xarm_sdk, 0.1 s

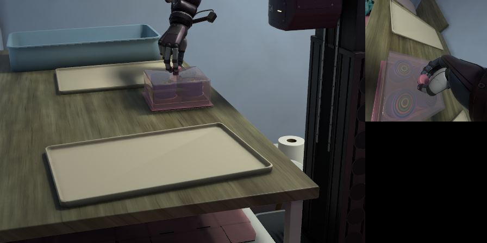R 412 15 98, 4 -1 -100, 62 78 2, 20, tips 12 21 104, 20 53 105, 3 54 105, -8 36 47, -19 35 42. Base. Camera 749 1438 475, -23 -91 -34, -97 25 -2
arm.set_servo_cartesian([412.4, 15.2, 98.4, 179.1, 2.0, 141.3])
arm.set_gripper_position(214)
arm.move_thumb(12.4, 20.9, 103.9)
arm.move_index(20.3, 53.4, 104.7)
arm.move_middle(3.4, 54.3, 105.1)
arm.move_ring(-8.2, 36.4, 47.2)
arm.move_little(-18.7, 34.8, 42.4)
base.move(0.0, 0.0, 0.0)

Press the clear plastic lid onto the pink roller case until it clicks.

arm.set_servo_cartesian([412.5, 14.3, 98.4, 179.6, 1.7, 141.2])
arm.set_gripper_position(70)
arm.move_thumb(12.4, 25.9, 102.9)
arm.move_index(20.3, 51.4, 103.7)
arm.move_middle(3.4, 51.3, 104.1)
arm.move_ring(-8.2, 36.5, 47.2)
arm.move_little(-17.9, 34.4, 42.7)
base.move(-0.1, 0.0, 0.0)
